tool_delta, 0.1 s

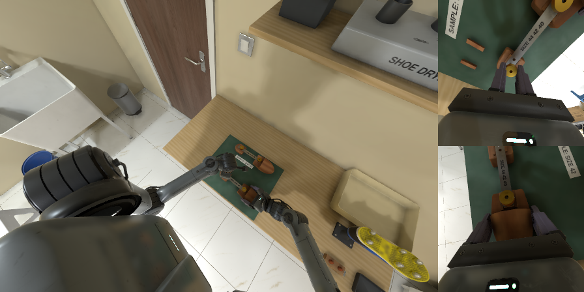R 168 875 95, -50 74 44, 66 0 75, 81. L 42 829 201, 0 100 0, -27 0 -96, 23. Base. Camera 904, 0 91 41, 100 0 0

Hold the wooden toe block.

R500500500500500500490 L501500505500500500477 B500500500
